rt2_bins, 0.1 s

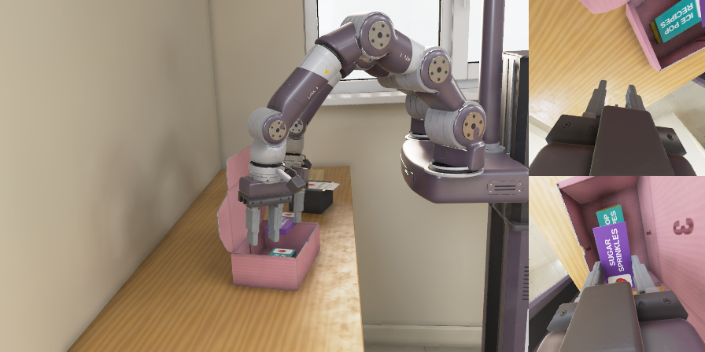R 455 191 115, 7 26 -96, 97 -25 1, 51. L 475 436 161, 10 -2 -99, -81 -58 -8, 37. Base. Camera 317 1452 554, 14 -96 -25, -99 -13 -6

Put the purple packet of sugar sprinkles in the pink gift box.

0 130 138 127 127 128 131 123 128 128 128 128 128 128 154 128 128 128
